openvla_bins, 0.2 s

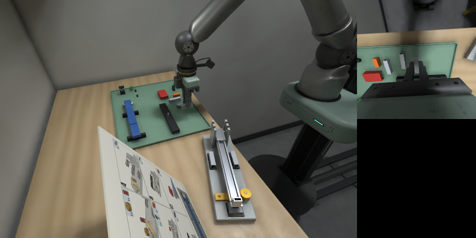R 32 -64 749, 2 79 62, 37 57 -74, 12. Camera 469, -2 -78 -62

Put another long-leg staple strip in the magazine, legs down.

130 107 99 127 109 113 21
